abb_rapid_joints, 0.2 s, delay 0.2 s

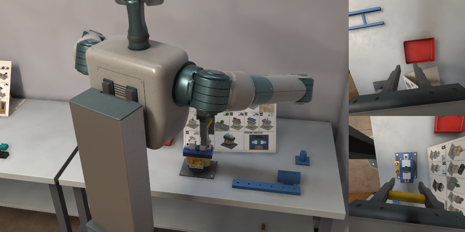R joints 72 20 -99 125 -113 88 4, 398 -24 1025, 0 0 -100, 98 22 0, 79. L joints 71 50 -103 123 64 -75 11, 451 238 978, 0 0 -100, 92 39 0, 42. Torso joints 930. Base. Camera -837 -801 2019, 68 52 -52, 59 -81 -4
T_ROB_R: MoveAbsJ [71.6,19.8,-99.0,124.9,-113.2,88.1,4.4], vmax, fine, tool0;
T_ROB_R: g_MoveTo 79.0;
T_ROB_L: MoveAbsJ [71.3,49.6,-103.1,123.1,63.9,-74.5,11.3], vmax, fine, tool0;
T_ROB_L: g_MoveTo 42.0;
Set_torso [930.5];
Set_base [0.0,0.0,0.0];

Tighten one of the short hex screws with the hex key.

T_ROB_R: MoveAbsJ [63.1,20.7,-89.5,125.0,-116.4,96.7,65.9], vmax, fine, tool0;
T_ROB_R: g_MoveTo 69.1;
T_ROB_L: MoveAbsJ [71.4,49.7,-103.1,123.2,64.0,-74.6,11.3], vmax, fine, tool0;
Set_torso [929.3];
Set_base [0.1,0.0,0.0];
